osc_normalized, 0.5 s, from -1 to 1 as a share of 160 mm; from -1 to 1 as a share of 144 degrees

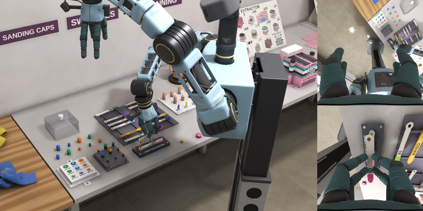R 305 -163 83, -20 1 -98, 62 -77 -14, 7, tips 19 -12 130, 19 11 131, -19 11 131, -19 -11 131. L 454 141 624, 0 0 -100, 0 -100 0, 112, tips 19 66 131, 19 -66 131, -19 -66 131, -19 66 131. Base. Camera 187 1280 1168, 5 -84 -55, -100 -8 3

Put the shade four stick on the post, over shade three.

[0.001, 0.001, -0.136, -0.004, -0.031, -0.007, 1.00, 0.000, 0.000, 0.000, 0.000, 0.000, 0.000, 0.000, 0.000, 0.000, 0.000, 0.000, 0.000, 0.000, 0.000, 0.000, 0.000, 0.000, 0.000, -1.00, 0.000, 0.000, 0.000, 0.000, 0.000, 0.000, 0.000, 0.000, 0.000, 0.000, 0.000, 0.000, 0.000, 0.000, 0.000]
